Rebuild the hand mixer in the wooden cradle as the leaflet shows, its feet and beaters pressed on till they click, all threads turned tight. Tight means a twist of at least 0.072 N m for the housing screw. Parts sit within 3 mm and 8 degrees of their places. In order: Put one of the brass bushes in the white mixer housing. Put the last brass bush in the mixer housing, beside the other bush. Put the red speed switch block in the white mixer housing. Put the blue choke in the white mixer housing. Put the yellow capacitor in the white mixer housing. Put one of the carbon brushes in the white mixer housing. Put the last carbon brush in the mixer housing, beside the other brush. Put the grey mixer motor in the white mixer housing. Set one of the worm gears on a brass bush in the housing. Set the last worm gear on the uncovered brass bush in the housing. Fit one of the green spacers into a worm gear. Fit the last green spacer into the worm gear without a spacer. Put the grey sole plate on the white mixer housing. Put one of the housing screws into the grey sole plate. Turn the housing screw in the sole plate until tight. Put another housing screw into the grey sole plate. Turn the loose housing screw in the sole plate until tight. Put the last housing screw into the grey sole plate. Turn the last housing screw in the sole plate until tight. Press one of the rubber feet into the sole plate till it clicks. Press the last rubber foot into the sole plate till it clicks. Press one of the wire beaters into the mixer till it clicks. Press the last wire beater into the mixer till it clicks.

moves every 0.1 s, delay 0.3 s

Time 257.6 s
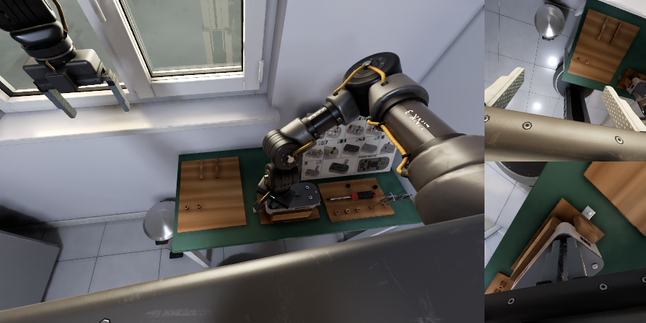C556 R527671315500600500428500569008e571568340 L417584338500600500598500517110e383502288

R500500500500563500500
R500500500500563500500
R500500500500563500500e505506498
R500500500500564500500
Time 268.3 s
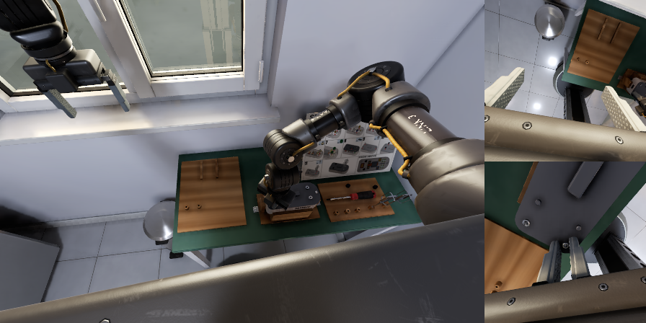C556 R527671314500600500590500457014e573570339 L417584338500600500598500517110e383502288

R500500499500435500500
R500500500500436500500e502501500
R500500500500435500500
R501500500500437500500
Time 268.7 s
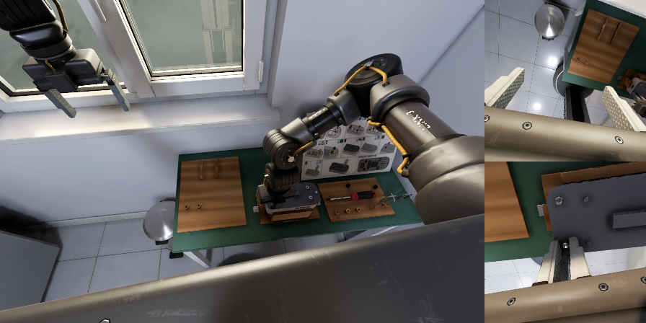C556 R527671314500600500591500542014e571567340 L417583338500600500598500517110e384502288

R500500500500435501500e501499500
R500500500500436501500e503502499
R500500500500436500500
R500500500500436500500
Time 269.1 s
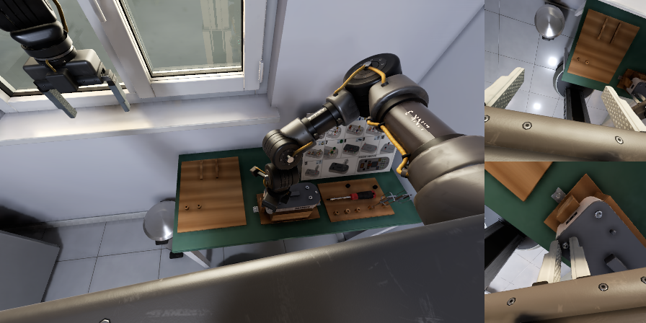C556 R527671314500600500526500596014e571567340 L417584338500600500598500517110e383502288

R500499500500435500500e501500500
R500500500500435500500
R500500499500435500500
R500500500500439500486
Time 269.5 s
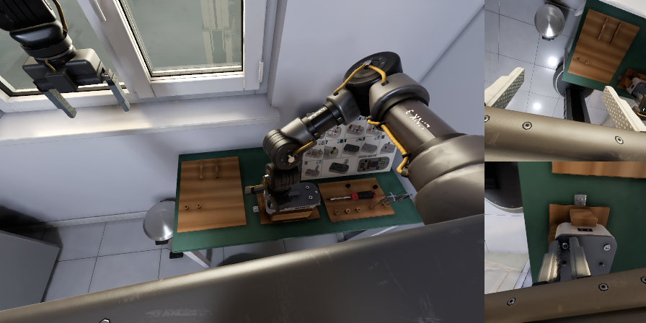C556 R527671315500600500443500582014e571567340 L417583338500600500598500517110e383502288

R500499500500456500500
R500500500500476500500
R500500500500491500500
hold
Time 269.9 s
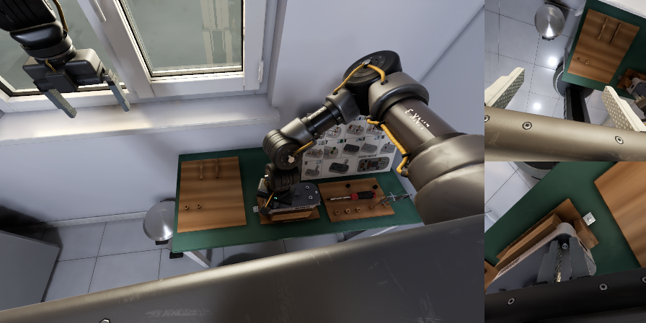C556 R527671315500600500401500513009e570566341 L417583338500600500598500517110e383502288

hold
hold
hold
R500500500500522500500
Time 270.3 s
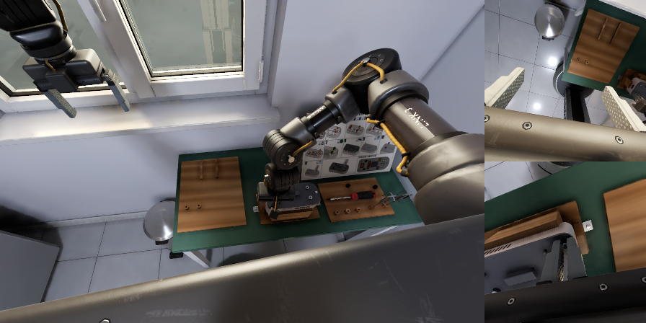C556 R527671315500600500400500499007e570566341 L417583338500600500598500517110e383502288

R500500500500545500500
R500500500500560500500
R500500500500564500500
R500500500500566500500
R500500500500564500500e506507498
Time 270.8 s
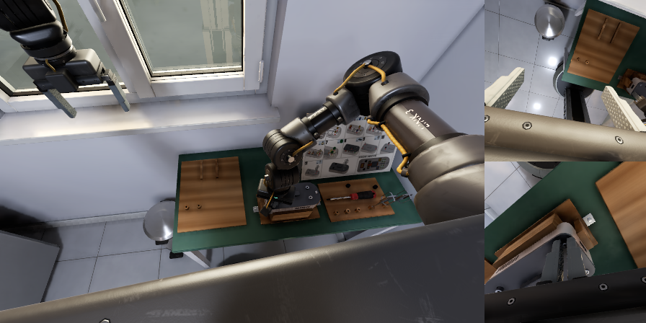C556 R527671314500600500411500546007e571568340 L417583338500600500598500517110e384502288

R500500500500550500500
R500500500500533500500
R500500499500524500500
R501500499500522500500
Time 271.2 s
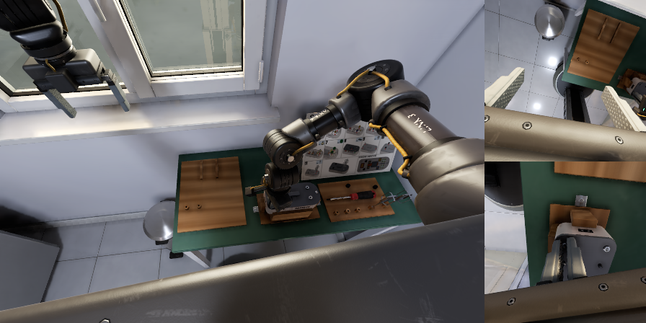C556 R527671315500600500473500596007e574571339 L417583338500600500598500517110e383502288

R501500499500522500500
R500500500500525500500
R500500500500538500500
R500500500500553500500e502503499
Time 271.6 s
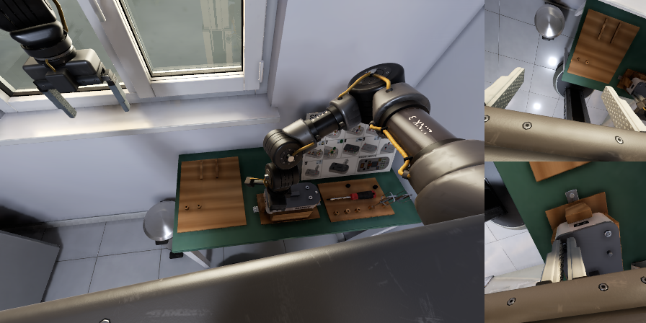C556 R527671314500600500505500600007e575572339 L417584338500600500598500517110e384502288

R500500500500563500500
R500500500500566500500
R500500500500566500500
R500500500500566500500
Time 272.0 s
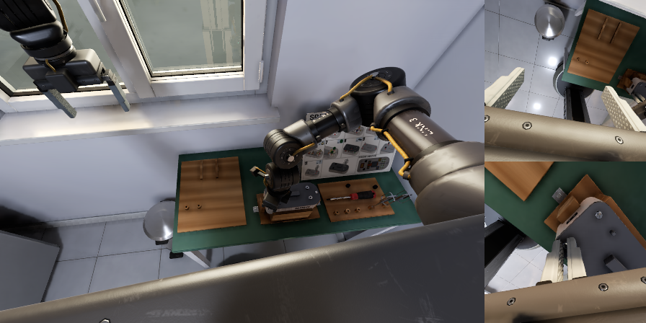C556 R527671315500600500564500577007e576574338 L417583338500600500598500517110e383502288

R500500499500566500500e503506498
R500500499500566500500
R500500499499566500500
R500500499499567500500e499498501
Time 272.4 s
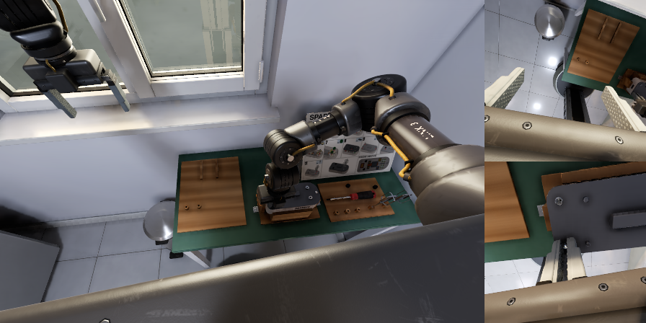C556 R527671315500600500600500499007e577577337 L417583338500600500598500517110e383502288

R500500500499567500500
R500500500500566500500e498497501
R500500500500566500500
R500500500500500500500
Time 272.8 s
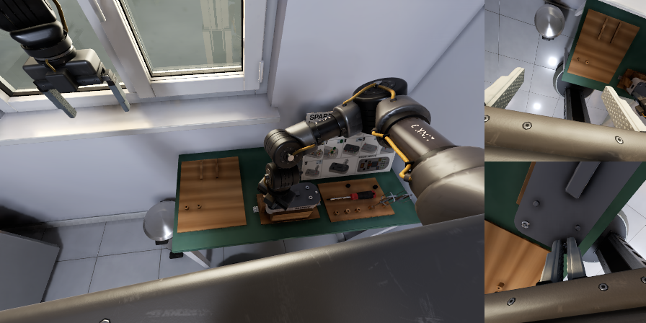C556 R527671315500600500562500421007e578577337 L417583338500600500598500517110e383502288

hold
hold
hold
hold
